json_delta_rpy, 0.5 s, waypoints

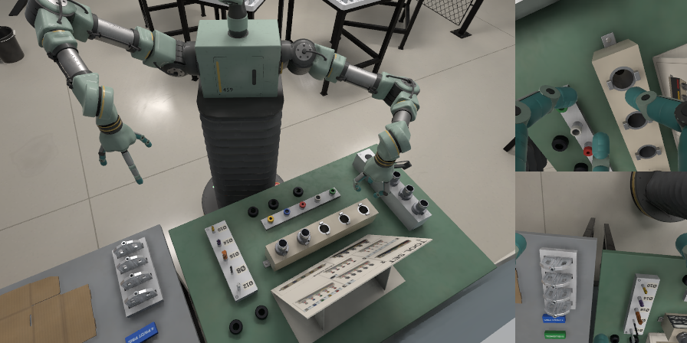R 397 -335 318, 0 0 -100, 0 100 0, 142, tips 0 -82 147, 71 41 147, -71 41 147. L 417 443 172, 0 0 -100, 83 56 0, 52, tips 0 34 147, 29 -17 147, -29 -17 147. Base. Camera 980 32 1044, -59 2 -80, 3 100 1

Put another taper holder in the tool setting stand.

{"right": {"position": {"x": 0.0, "y": 0.1, "z": 0.0}}, "left": {"position": {"x": -70.6, "y": 115.7, "z": -3.4}, "rotation": {"roll": -0.1, "pitch": 0.2, "yaw": 40.0}, "thumb": {"thumb_x": 0.0, "thumb_y": 0.8, "thumb_z": -0.1}, "index": {"index_x": -0.1, "index_y": 0.1, "index_z": 0.1}, "middle": {"middle_x": -0.1, "middle_y": -0.1, "middle_z": -0.1}}, "base": {"forward": -0.1, "left": 0.1, "turn_left": 0.0}}
